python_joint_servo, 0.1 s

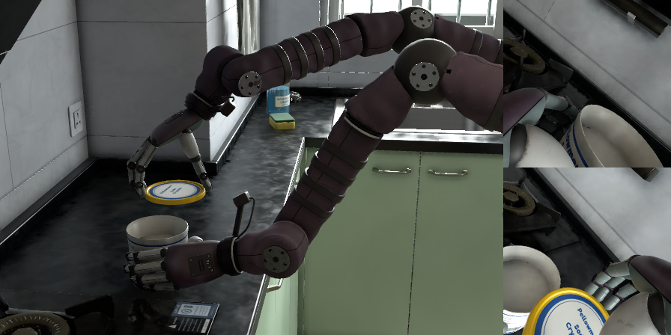R joints -5 63 24 56 -49 37 14, 830 -21 145, 1 4 -100, 92 39 2, 112, tips 15 -23 138, 21 104 141, 4 104 141, -12 98 136, -27 99 121. L joints -20 69 -24 87 3 -47 79, 832 90 63, 66 -68 -31, -72 -70 -1, 100, tips 15 19 139, 21 -96 141, 4 -96 141, -12 -94 137, -28 -93 121. Torso joints 528. Camera 494 1206 611, 14 -94 -32, -99 -15 -1
right.servo_j([-0.082, 1.093, 0.413, 0.977, -0.851, 0.648, 0.246])
right.gripper.move(0.112)
right.move_thumb(0.015, -0.023, 0.138)
right.move_index(0.021, 0.104, 0.141)
right.move_middle(0.004, 0.104, 0.141)
right.move_ring(-0.012, 0.098, 0.136)
right.move_little(-0.027, 0.099, 0.121)
left.servo_j([-0.347, 1.204, -0.412, 1.517, 0.051, -0.812, 1.387])
left.gripper.move(0.100)
left.move_thumb(0.015, 0.019, 0.139)
left.move_index(0.021, -0.096, 0.141)
left.move_middle(0.004, -0.096, 0.141)
left.move_ring(-0.012, -0.094, 0.137)
left.move_little(-0.028, -0.093, 0.121)
torso.move(0.528)

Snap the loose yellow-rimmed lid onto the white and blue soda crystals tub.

right.servo_j([-0.196, 1.222, 0.429, 0.777, -0.872, 0.722, 0.275])
right.gripper.move(0.097)
right.move_thumb(0.015, -0.012, 0.142)
right.move_index(0.021, 0.097, 0.141)
right.move_middle(0.004, 0.099, 0.140)
left.servo_j([-0.346, 1.202, -0.410, 1.518, 0.047, -0.811, 1.390])
left.gripper.move(0.085)
left.move_thumb(0.015, 0.003, 0.143)
left.move_index(0.020, -0.080, 0.141)
left.move_middle(0.003, -0.088, 0.141)
left.move_ring(-0.012, -0.090, 0.137)
